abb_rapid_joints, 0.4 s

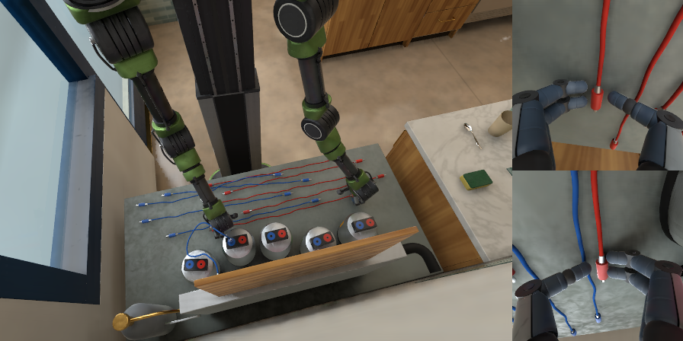R joints -23 5 51 2 -92 20, 336 -139 3, 9 -17 -98, 99 11 8, 19, tips 0 -17 127, 12 19 131, -12 20 131. L joints 44 11 42 -29 -80 -22, 278 509 3, 4 19 -98, -99 -11 -6, 26, tips 0 22 129, 12 -21 130, -12 -21 131. Torso joints 821. Base. Camera 717 22 1250, -46 4 -89, 14 99 -3
T_ROB_R: MoveAbsJ [-22.8,4.8,50.7,1.9,-92.3,20.3], vmax, fine, tool0;
T_ROB_R: g_MoveTo 19.0;
T_ROB_R: Set_thumb [0.0,-16.6,127.2];
T_ROB_R: Set_index [11.5,19.4,130.9];
T_ROB_R: Set_middle [-11.5,19.6,130.9];
T_ROB_L: MoveAbsJ [44.4,11.4,41.5,-29.0,-79.9,-21.8], vmax, fine, tool0;
T_ROB_L: g_MoveTo 25.5;
T_ROB_L: Set_thumb [0.0,21.7,128.9];
T_ROB_L: Set_index [11.5,-21.2,130.4];
T_ROB_L: Set_middle [-11.5,-20.6,130.6];
Set_torso [821.1];
Set_base [0.0,0.0,0.0];

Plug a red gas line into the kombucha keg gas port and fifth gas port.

T_ROB_R: MoveAbsJ [-22.9,4.7,50.4,2.0,-92.0,20.3], vmax, fine, tool0;
T_ROB_R: g_MoveTo 25.3;
T_ROB_R: Set_thumb [0.0,-22.6,131.2];
T_ROB_R: Set_index [11.5,19.5,131.0];
T_ROB_R: Set_middle [-11.5,19.4,131.0];
T_ROB_L: MoveAbsJ [44.4,11.5,41.2,-28.9,-79.6,-21.7], vmax, fine, tool0;
T_ROB_L: g_MoveTo 26.3;
T_ROB_L: Set_thumb [0.0,21.7,129.6];
T_ROB_L: Set_index [11.5,-21.5,130.4];
T_ROB_L: Set_middle [-11.5,-21.3,130.8];
